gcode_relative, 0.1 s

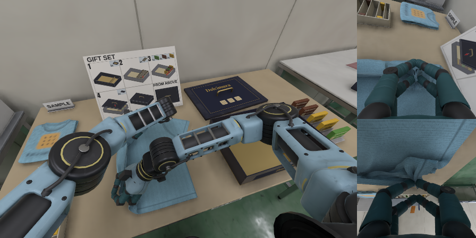R 332 102 55, 0 69 -73, -100 1 0, 0, tips 18 -11 128, 19 5 126, -19 5 127, -19 -5 127. L 584 65 62, 30 73 -61, 95 -18 26, 0, tips 19 3 130, 19 -5 132, -19 -9 128, -19 8 128. Base. Head -17 46. Camera 131 -25 552, 66 -21 -72, -30 -95 0

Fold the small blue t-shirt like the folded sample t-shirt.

T2 G91 G1 X0.3 Y1.3 Z0.0
